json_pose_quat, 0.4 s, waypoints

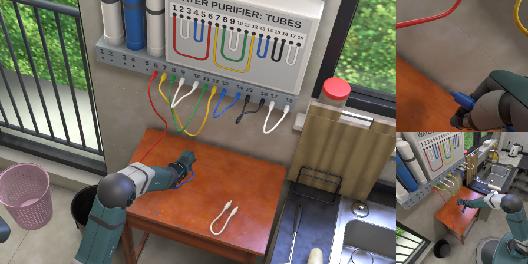R 675 -44 99, 31 -3 -95, 95 -9 31, 0, tips 7 48 123, 18 43 123, 6 49 65. Base. Camera -333 -455 1649, 59 22 -78, 40 -91 4
{"arm": {"position": [0.675, -0.044, 0.099], "rotation": [0.115, 0.732, 0.663, 0.106], "gripper": 0.000, "thumb": [0.007, 0.048, 0.123], "index": [0.018, 0.043, 0.123], "middle": [0.006, 0.049, 0.065]}, "base": [0.000, 0.000, 0.000]}

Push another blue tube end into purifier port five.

{"arm": {"position": [0.700, -0.044, 0.060], "rotation": [0.018, 0.801, 0.578, 0.153], "thumb": [0.018, 0.071, 0.114], "index": [0.022, 0.025, 0.112], "middle": [0.006, 0.046, 0.064]}}
